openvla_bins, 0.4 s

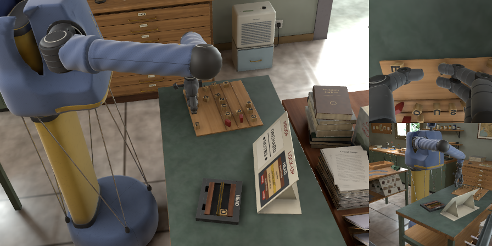R 42 -71 1998, 8 76 64, -8 -64 77, 26, tips 0 -25 158, 15 24 160, -15 23 160. Camera 1289, -7 -76 -64

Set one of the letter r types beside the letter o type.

114 76 191 126 121 123 43 128 128 128 128 128 128 128 128 128
